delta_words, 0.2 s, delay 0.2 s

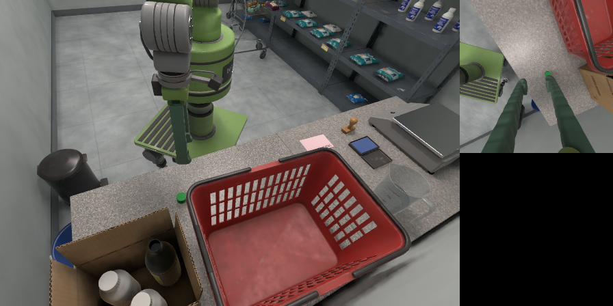R -92 493 430, 0 100 2, 6 2 -100, 56. Camera 696, 6 76 64, 100 -8 0

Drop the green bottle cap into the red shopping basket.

R left 11 down 87 near 48 tipnear 1 ccw 5
